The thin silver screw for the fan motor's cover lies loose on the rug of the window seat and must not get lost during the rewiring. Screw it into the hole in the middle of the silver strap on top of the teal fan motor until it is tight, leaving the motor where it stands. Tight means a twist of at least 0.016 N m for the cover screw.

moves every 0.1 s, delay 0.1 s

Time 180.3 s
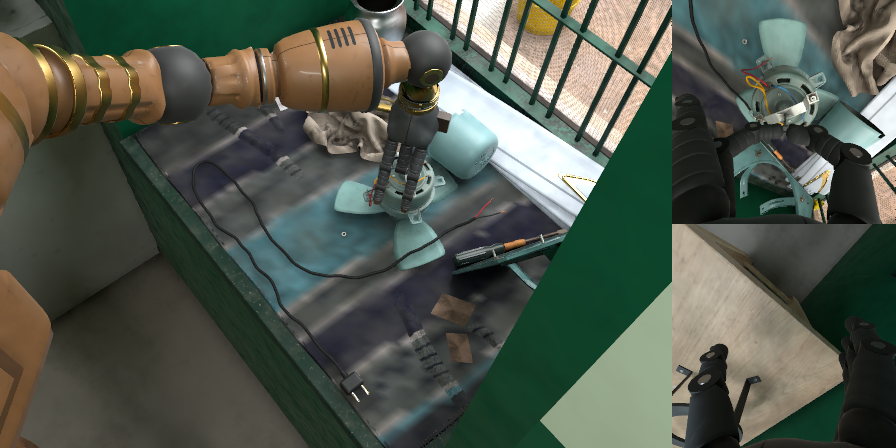C559 R528705207500600500512500599126t500425645i523574647m500574647r477574647e448676217 L530731422500600500544500590003t500512628i523406637m500492630r477407636e449659397

L500500500500551500500
L499500500500545500500
L499500500500525500500
L500500500500507500500
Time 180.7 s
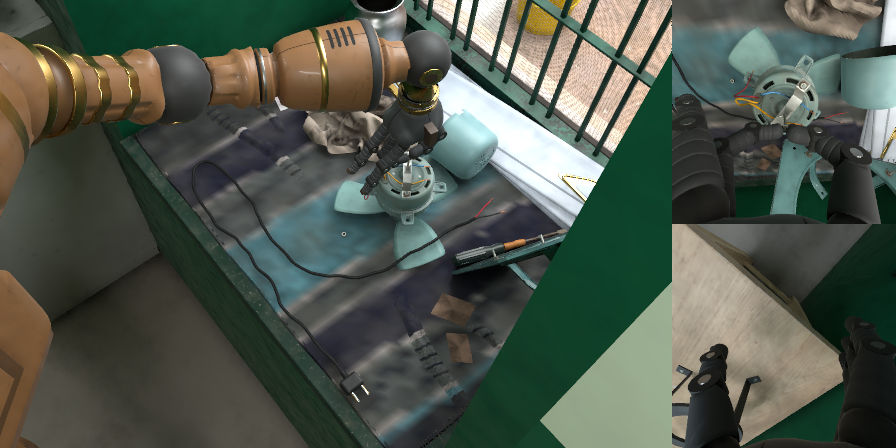C559 R528705207500600500512500599126t500425645i523574647m500574647r477574647e448676217 L530731422500600500592500540003t500512628i523406637m500492630r477407636e449659398

L500500500500501500500
hold
hold
L500500500500498500500t500499500i500498498m500503498
L500500500500496500500i500499500m500501500
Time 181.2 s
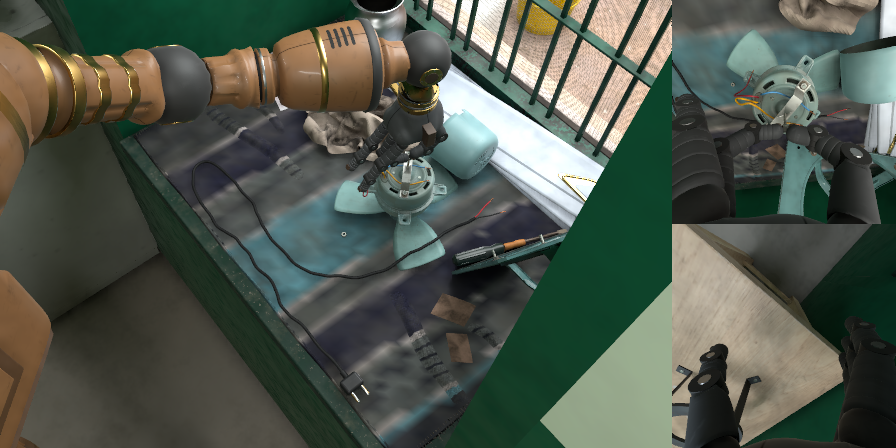C559 R528705207500600500512500599126t500425645i523574647m500574647r477574647e448676217 L530731422500600500592500539003t500512628i523406637m500492630r477407636e449659398

L500500500500493500500t500501500m500499500
L500500500500487500500t500503500i500499499m500497500
L500500500500471500500t500504500m500496500
L500500500500457500500t500504500m500496500
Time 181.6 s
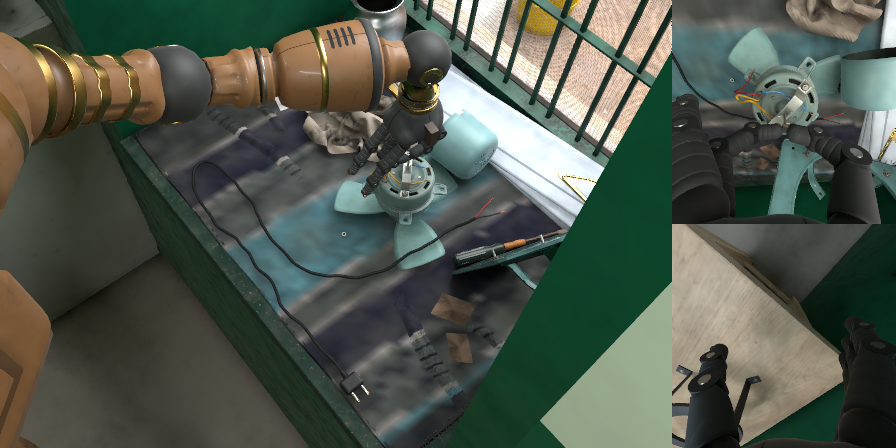C559 R528705207500600500512500599126t500425645i523574647m500574647r477574647e448676217 L530731422500600500583500555006t500513628i523407637m500490630r477407636e449659397

L500500500500451500500i500499499m500497500r500499499
L500499500500449500500i500495496m500498500r500495496
L500499499500449499500i500493495m500498500r500493495
L500499500500449499500t500501501i500493495m500499501
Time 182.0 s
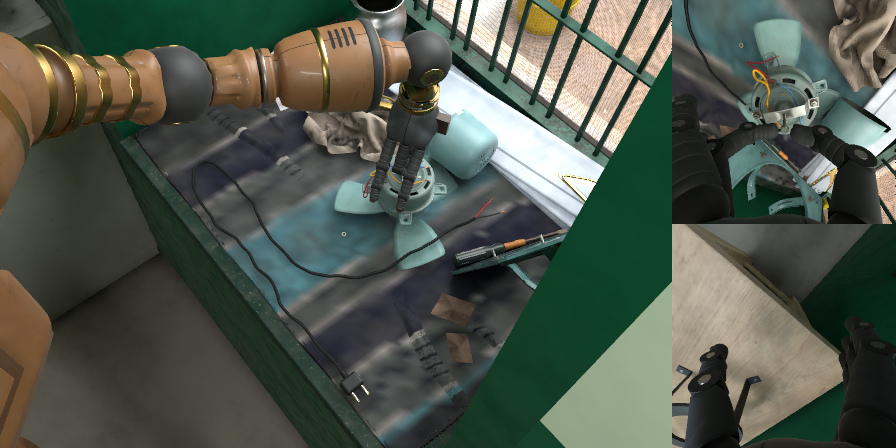C559 R528705207500600500512500599126t500425645i523574647m500574647r477574647e448676217 L530732422500600500523500597012t500516628i523404635m500486630r477405635e449659398

L500500500500449500500i500495496r500495497
L500500500500450500500r500497498
L500500500500450500500r500498498
L500499501500449500500i500499499
